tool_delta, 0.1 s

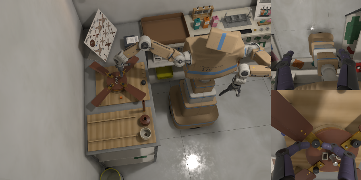R -228 1663 1022, 0 100 0, 7 0 -100, 29, tips 0 -23 130, 0 22 130. L 641 1602 763, 0 100 0, -99 0 -11, 126, tips 0 75 146, 0 -74 147. Base. Camera 1754, -6 89 45, 100 7 0

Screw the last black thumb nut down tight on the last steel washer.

R499500500500499442501i500500500 L500500500
